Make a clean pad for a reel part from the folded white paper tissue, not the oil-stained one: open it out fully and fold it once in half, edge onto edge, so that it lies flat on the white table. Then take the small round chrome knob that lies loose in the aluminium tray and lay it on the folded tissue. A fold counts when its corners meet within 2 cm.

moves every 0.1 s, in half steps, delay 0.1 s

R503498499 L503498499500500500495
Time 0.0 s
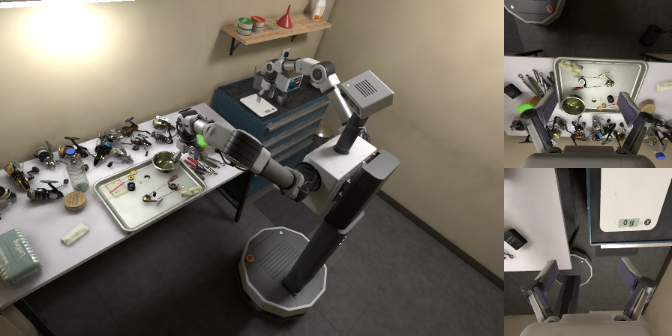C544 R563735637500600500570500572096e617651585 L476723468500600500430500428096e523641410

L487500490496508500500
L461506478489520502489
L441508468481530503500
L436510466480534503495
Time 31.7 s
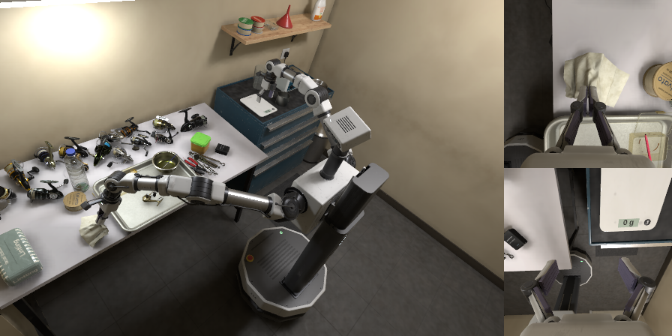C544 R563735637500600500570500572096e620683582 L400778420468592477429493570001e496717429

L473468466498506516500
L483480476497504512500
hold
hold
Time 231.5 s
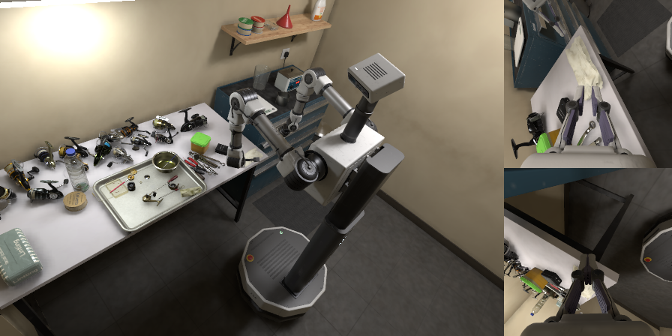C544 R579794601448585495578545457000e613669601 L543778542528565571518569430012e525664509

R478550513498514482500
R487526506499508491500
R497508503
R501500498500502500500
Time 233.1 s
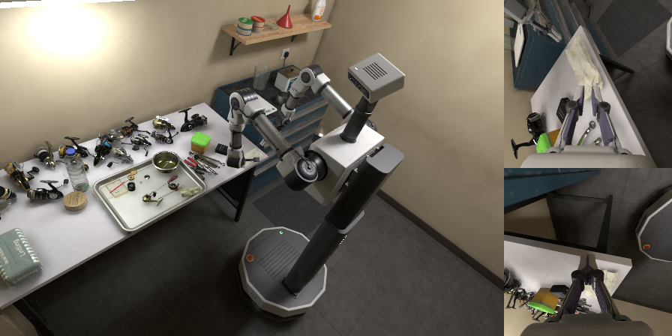C544 R574788599465593493574523437000e605661590 L543778542528565571518569430012e525664509

hold
hold
hold
hold
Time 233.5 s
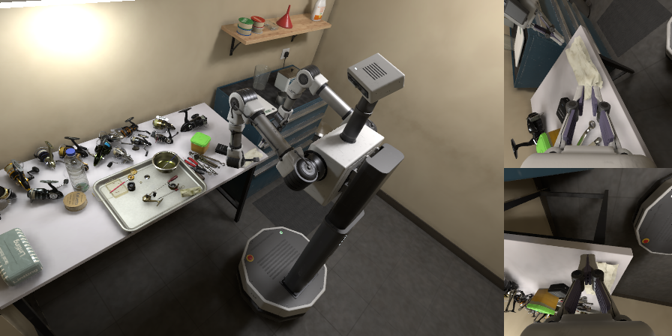C544 R572789595467594491573519434000e602661587 L543778542528565571518569430012e525664509

R518474498498496506510 L467476485497486492503
R532450500497492512513 L434452472492472486505
R543436500496488516500 L413438464490466481500
R548440499495486517508 L416440463490466481500
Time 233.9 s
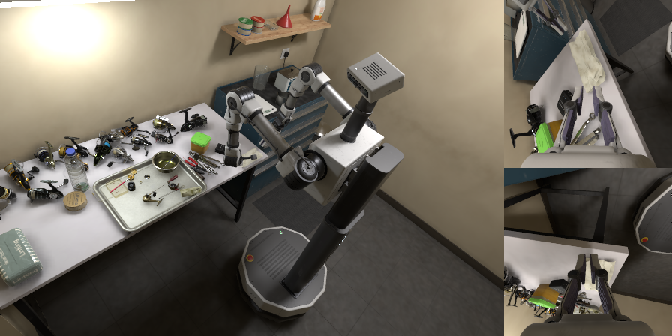C544 R575783596462592489574523437013e609654591 L535772538523566572531565430017e517656497

R552444499495486517500 L409444464490464481500
R555448498497486518508 L409454464489464483505
R557450497497486518500 L401468463488464482500
R553454495496486516500 L395480461488464482503
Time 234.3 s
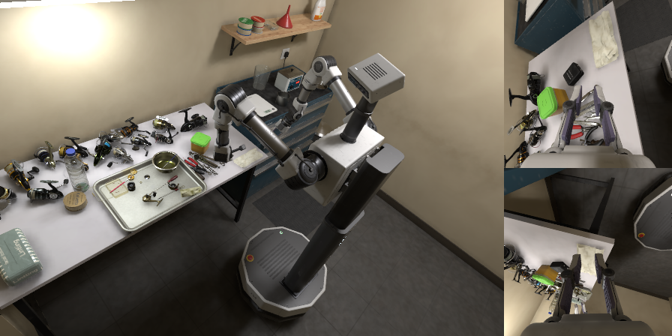C544 R584773596454587483576529442028e622648599 L519763532516567572552556436022e510648480

R536470497496490509500 L389490461490464481500
R516488498 L389494461489464483500
L384498461489464483500
L384498461489464483505
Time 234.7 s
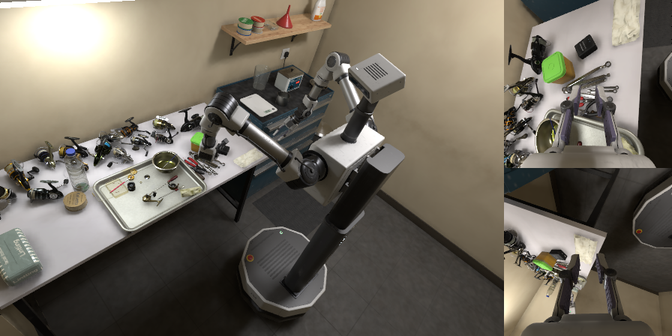C544 R591766596448583478577535447028e636644606 L498760525508571570573544447025e503648461

L387498460489464483500
L388496458488462482503
R503498499 L389496459488462482500
L387496460489462483503
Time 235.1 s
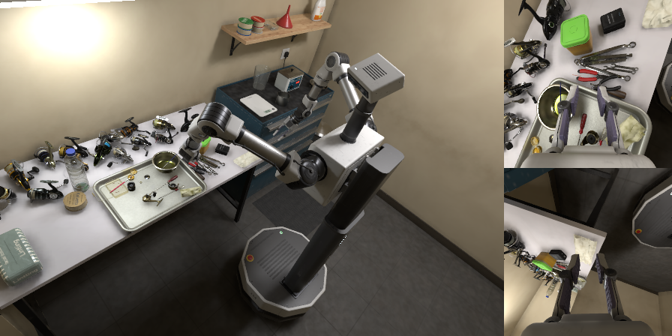C544 R591767596449583478578534447028e636644606 L472760516500576566590528467033e499652449

L387498460489464483500
L387500460489464483500
L392508462488464482500
L395520465488464482503
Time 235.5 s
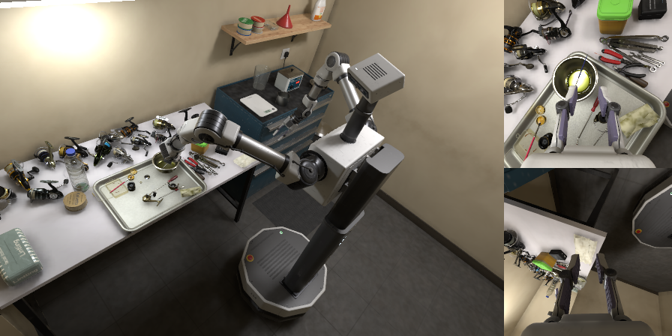C544 R591766596449583478578534447028e636644606 L452760509496579561598516485036e498656447

L403544473489464485500
L410564478491466486500
L423570483492470488500
L439562487494476489500
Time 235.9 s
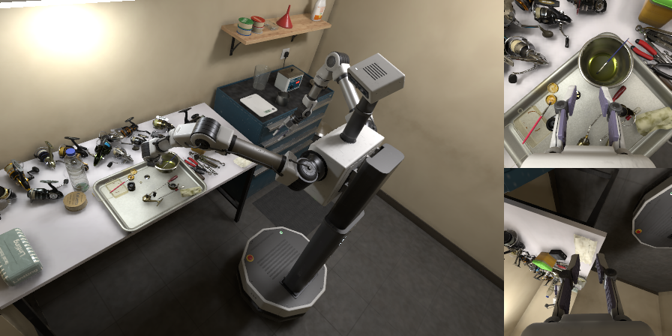C544 R591766596449583478578534447028e636644606 L432768503493584553600504508039e494671454

L466538493496484494500
hold
hold
hold
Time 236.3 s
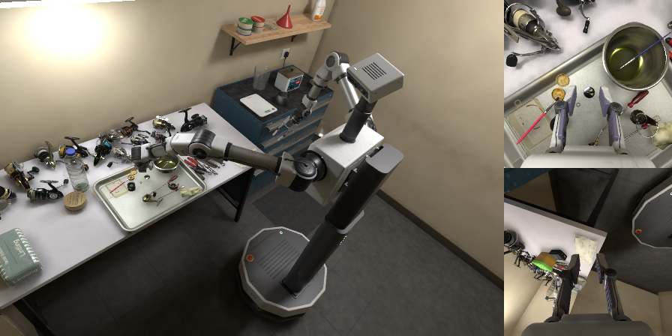C544 R591766596449583478578534447028e636644606 L423777501492586550598498519039e494687459

hold
hold
hold
R504500500
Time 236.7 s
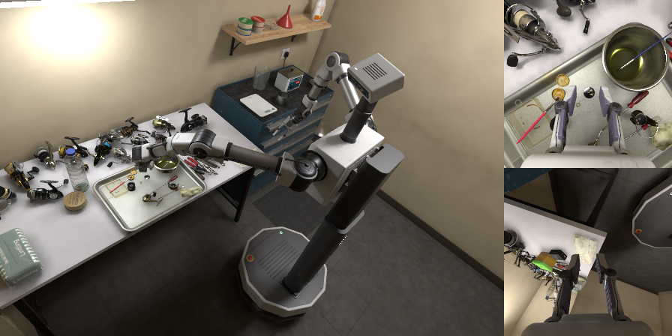C544 R591766596449583478578534447028e636644606 L424777501491586550598499520039e494687459

L506496500
hold
hold
R502500501
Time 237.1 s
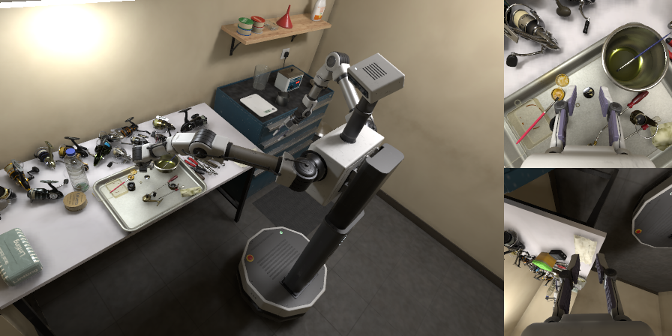C544 R591767596449583478578534447028e636644606 L424777501491586550598499520039e494686459

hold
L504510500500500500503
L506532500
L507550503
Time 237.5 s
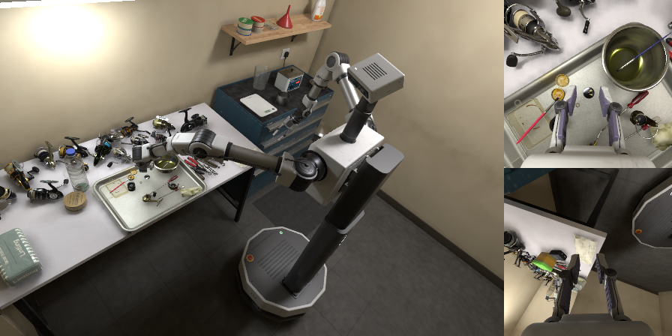C544 R591767596449583478578534447028e636645606 L424778501491586550598499520042e494689460

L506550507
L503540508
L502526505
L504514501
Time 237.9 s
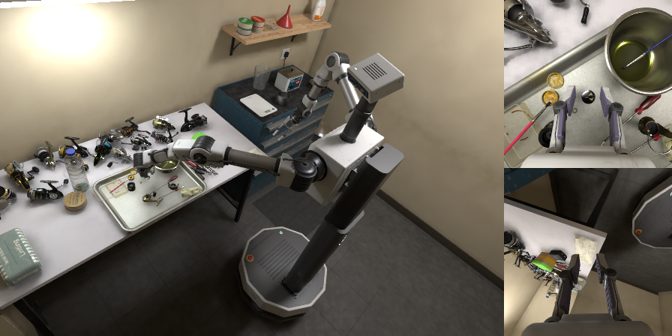C544 R591767596449583478578534447028e636644606 L424787503492586550598498519042e495698461

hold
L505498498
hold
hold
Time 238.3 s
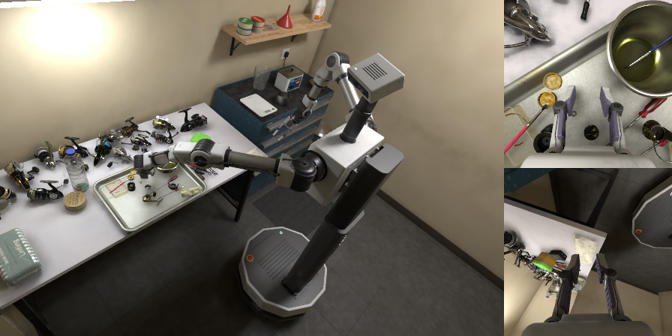C544 R591767596449583478578534447028e636644606 L424789503491586550598499519042e495701462

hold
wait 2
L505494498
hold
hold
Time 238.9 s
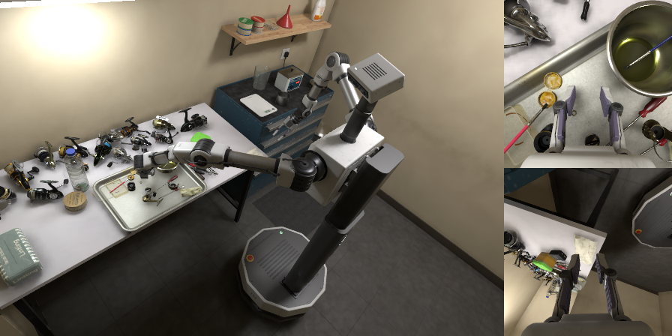C544 R591767596449583478578534447028e636645606 L424789503491586550598499520042e495700462

hold
L508488484492488499500
L512476468483474495497
L515466461479466494497
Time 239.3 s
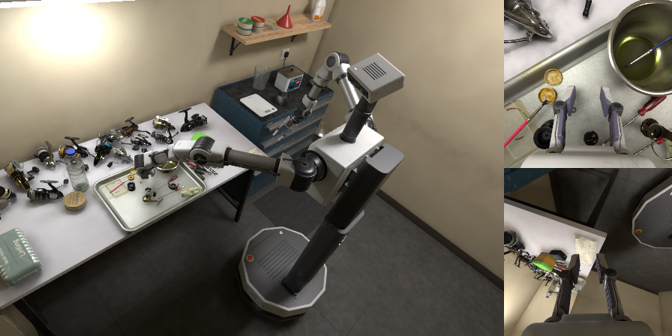C544 R591767596449583478578534447028e636644606 L425787500489589544596499527040e494692461

R505500498 L517468462479466494500
L518478460481466493500
L515488456483464493500
L516498455484462492500
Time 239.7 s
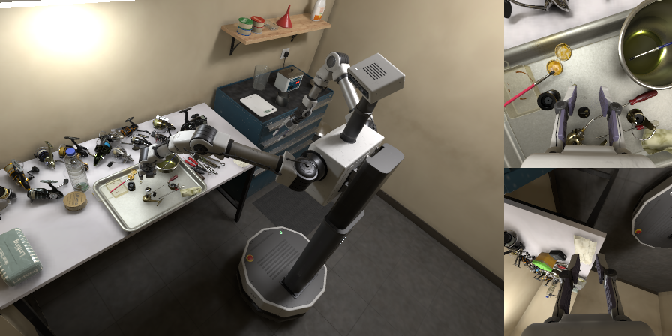C544 R591767596449583478578534447028e636645606 L428783493485594532588499547039e494682459

L516506455486464492500
L515516461490470494500
L512522468491478494500
L509516482494488498500
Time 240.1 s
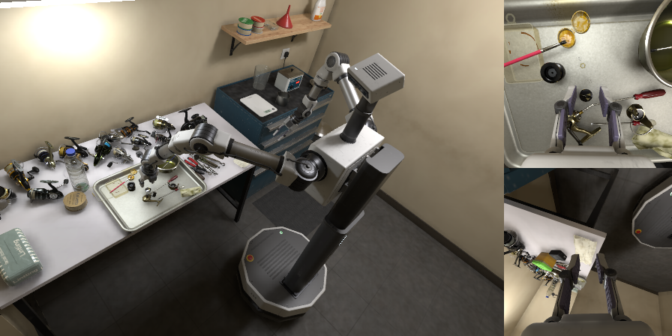C544 R591767596449583478578534447028e636645606 L430786485483596520575499566039e494678457

hold
hold
hold
hold
hold
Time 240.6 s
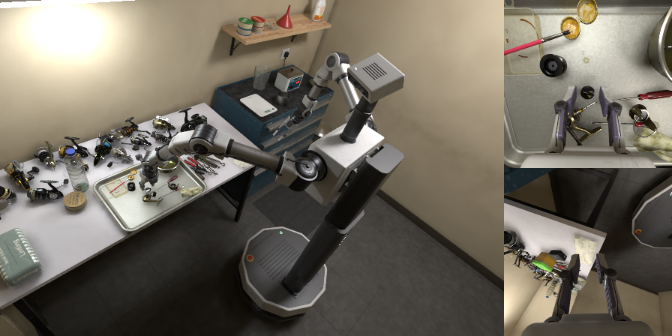C544 R591767596449583478578534447028e636645606 L431787483483597518573500568039e494679457

L502498501
hold
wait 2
L503506499
L503514497
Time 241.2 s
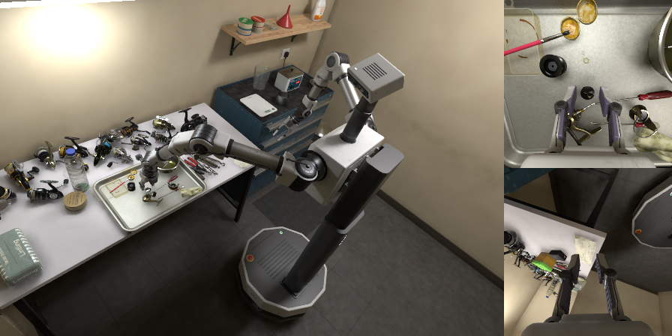C544 R591767596449583478578534447028e636645606 L430788483483597518573500568039e494679457

L506520496
L506520496
L505512498
hold
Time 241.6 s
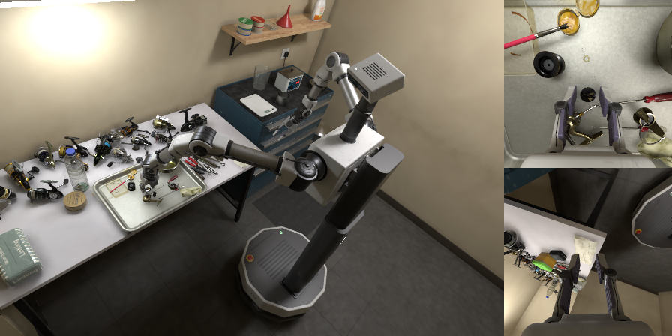C544 R591767596449583478578534447028e636645606 L431792483483597518573500568039e493682458

hold
L503496499500500500480
hold
hold
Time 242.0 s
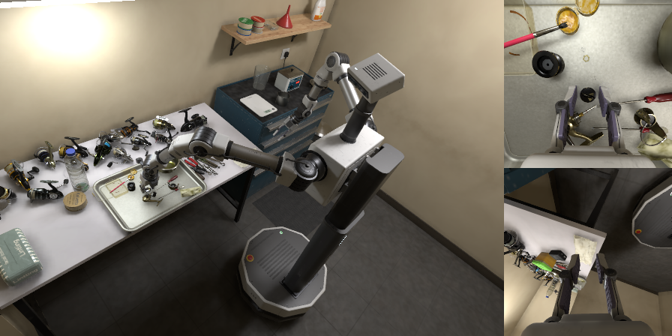C544 R591767596449583478578534447028e636645606 L431792483483597518573500568030e493683458

hold
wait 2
L504482501500500500490
L504466501
L502440501
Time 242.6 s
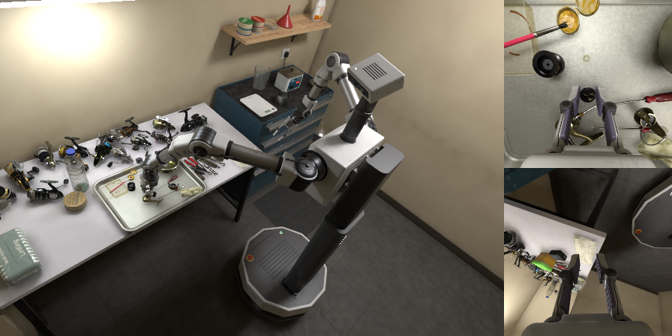C544 R591767596449583478578534447028e636645606 L431792483483597518573500568026e493682457

L503420499
L503408499
L502414501
L502444501
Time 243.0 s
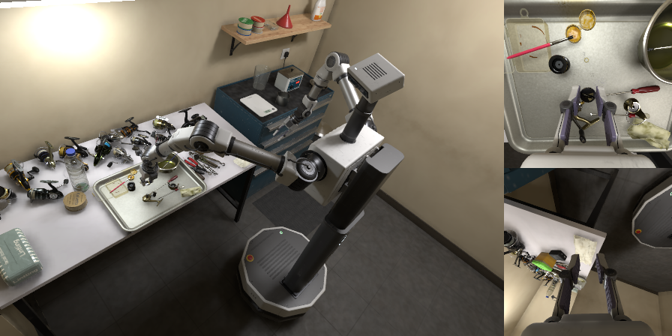C544 R591767596449583478578534447028e636645606 L431778483483597518573500568026e494670453

hold
hold
hold
hold
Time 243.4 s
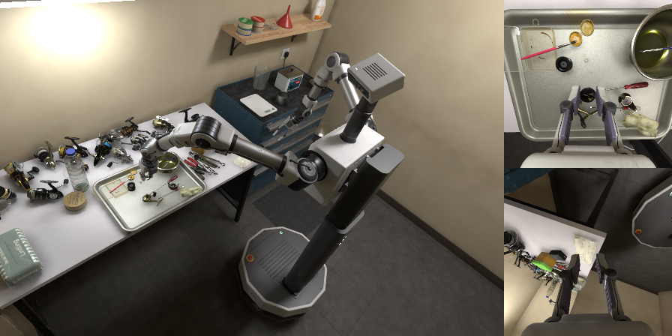C544 R591767596449583478578534447028e636645606 L431771483484597518573500568026e495666451

L532480517502514501500
L562464533502530501500
L579456544502540501500
L581460545503540499500
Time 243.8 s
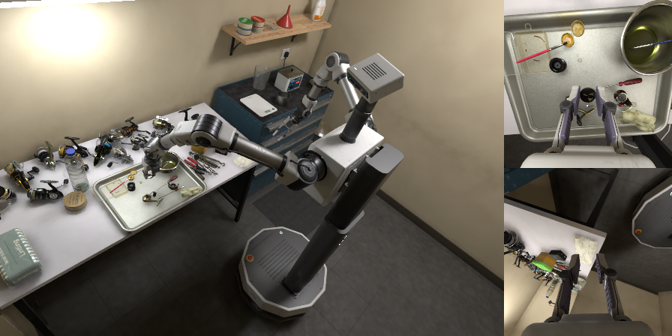C544 R591767596449583478578534447028e636645606 L436768486485597520579500561026e496661450

L582466547503540499500
L584474550503540499500
L587484551503542499500
L591490553503542497500
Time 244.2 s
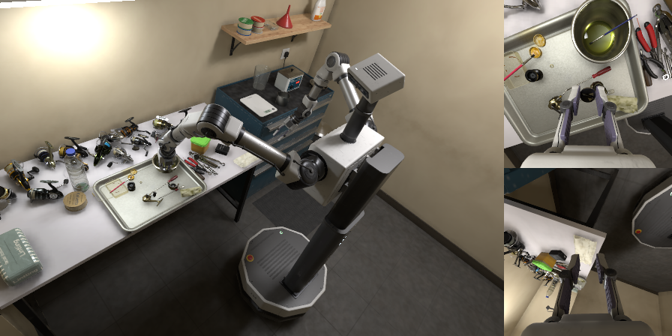C544 R591767596449583478578534447028e636645606 L451762496490596525593500537026e500651451

L594494556505540498500
L593496558505540498500
L594498556504540500500
L594498556504542500500
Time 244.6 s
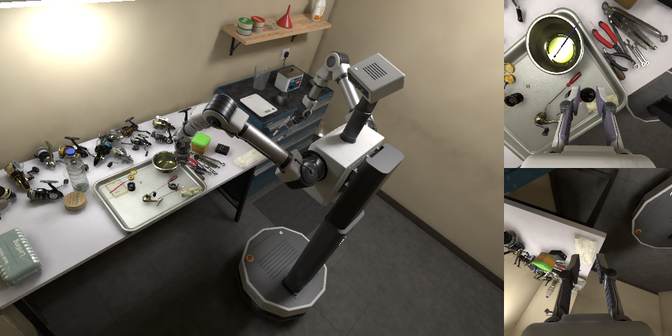C544 R591767596449583478578534447028e636645606 L469761507498596528599499510026e504645459

L594498556505542498500
L593498558505540498500
L590502557505540498500
L587506558505542498500
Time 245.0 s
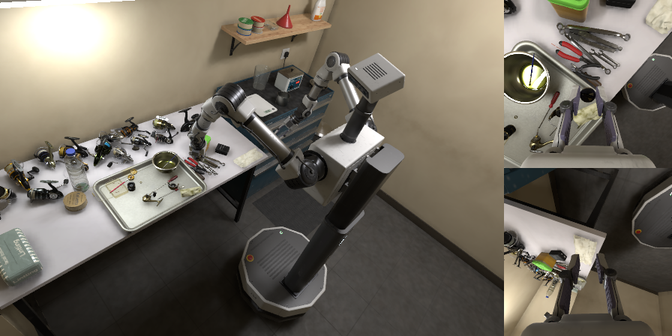C544 R591767596449583478578534447028e636645606 L487761518506595530599499483026e510641472

L583512556506542496500
L581516557504540495500
L579518557504540495500
L576518558506540496500
